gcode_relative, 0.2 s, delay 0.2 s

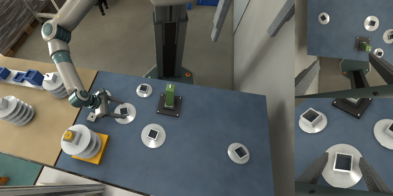R 540 -318 53, -10 56 -82, 99 17 0, 80. L 580 114 570, 0 0 -100, 0 -100 0, 128. Camera 909 -105 875, -47 -8 -88, 2 100 -10

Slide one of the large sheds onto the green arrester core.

T1 G91 G1 X0.0 Y0.1 Z-0.8
